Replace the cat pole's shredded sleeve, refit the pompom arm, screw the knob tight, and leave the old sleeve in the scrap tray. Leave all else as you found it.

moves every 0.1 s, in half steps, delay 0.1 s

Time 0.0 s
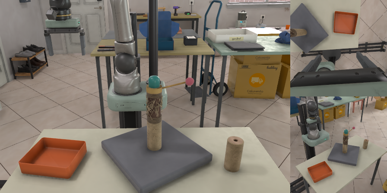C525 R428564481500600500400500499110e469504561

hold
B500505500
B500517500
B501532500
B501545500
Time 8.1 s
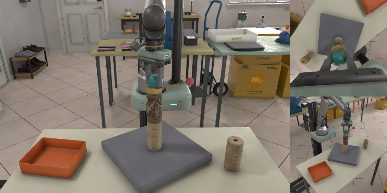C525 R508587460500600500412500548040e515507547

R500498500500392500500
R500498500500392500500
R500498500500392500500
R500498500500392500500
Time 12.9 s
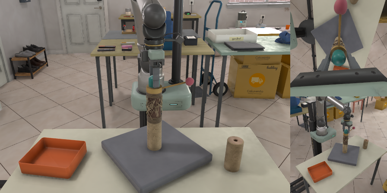C525 R508587460500600500506500400051e493508547

R498502499500608500500
R500500500500608500500
R500500500500608500500
R500500500501608498500
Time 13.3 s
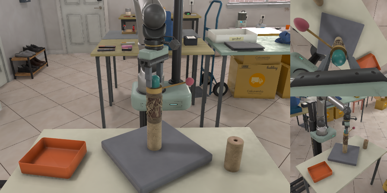C525 R508587460500600500423500436051e497507547

R500500500501606498500
R500500500500608500500
R500500500500608500500
R500500500500608500500
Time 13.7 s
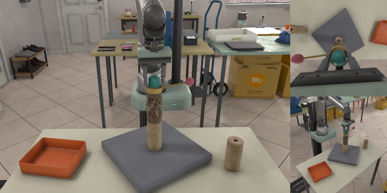C525 R508587460500600500400500503051e499507547

R500500500500608500500
R500500500500608500500e500500500
R500500500500608500500
R497500501500608500500
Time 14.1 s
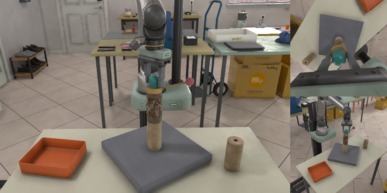C525 R508587460500600500435500576051e500507547

R502500501500608500500
R500502500501608498500
R500502500500608500500
R500500500500608500500
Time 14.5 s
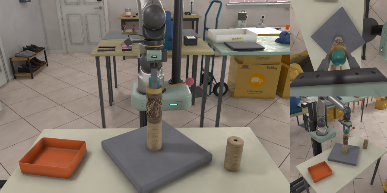C525 R508587460500600500513500599051e501507547

R500500500500608500500
R498500499500608500500
R500500500500608500500
R502500501500588500500
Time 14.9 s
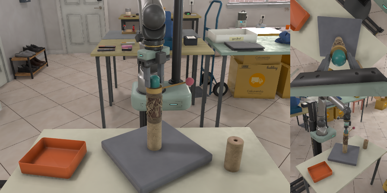C525 R508587460500600500582500557051e503507547

R500500500500550500500
R500500500500524500500
R500500500500514500500
R500500500500512500500
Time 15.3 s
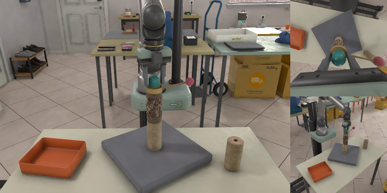C525 R508587460500600500597500523051e504507547

R500500500500512500500
R500502500500512500500e517500499
R500502500500512500500e533500500
R503500499500512500500e536500499
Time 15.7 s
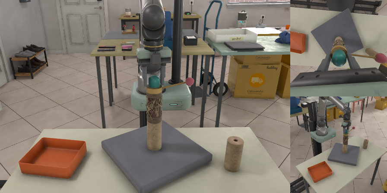C525 R508588460500600500599500515051e505507547

R500500500500512500500e536502499
R498500499500512500500e536502499
R500500500502512501500e536504499
R497500501501514503500e537504497
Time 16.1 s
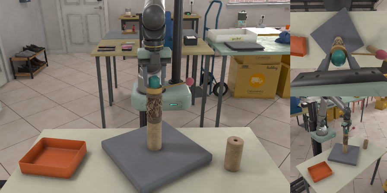C525 R508587460501600500600499506051e513507547

R498498499499512502500e532504501
R500498500
hold
R497500501500500500460
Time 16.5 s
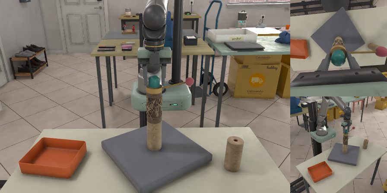C525 R508587460500600500600500499051e519508547

R500500500500500500460
R500500500500500500460
R500500500500500500490
R500500500500498500490
R500500500500470500490
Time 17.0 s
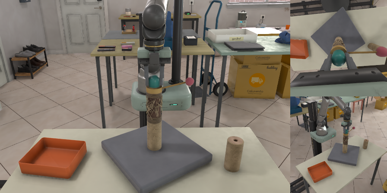C525 R508587460500600500600500499039e519508547

R500500500500436500500
R500500500500412500500
R500500500500398500500
R500498500500394500500
